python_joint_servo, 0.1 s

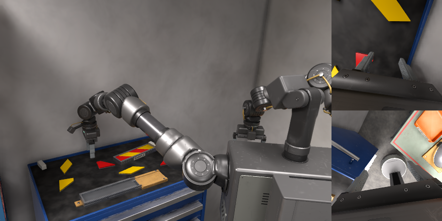R joints 134 -10 -128 92 -41 42 -164, 489 32 1055, 0 0 -100, 0 -100 0, 110. L joints -48 131 -11 56 -41 55 40, 452 756 1005, 0 1 -100, 85 53 0, 71. Torso joints 704. Base. Camera -678 300 1657, 93 9 -35, 11 -99 3
right.servo_j([2.344, -0.183, -2.236, 1.609, -0.708, 0.729, -2.856])
right.gripper.move(0.110)
left.servo_j([-0.831, 2.284, -0.185, 0.969, -0.711, 0.967, 0.698])
left.gripper.move(0.071)
torso.move(0.704)
base.move(0.000, 0.000, 0.000)

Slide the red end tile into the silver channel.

right.servo_j([2.345, -0.181, -2.235, 1.613, -0.708, 0.726, -2.855])
left.servo_j([-0.713, 2.281, -0.196, 1.110, -0.764, 0.880, 0.706])
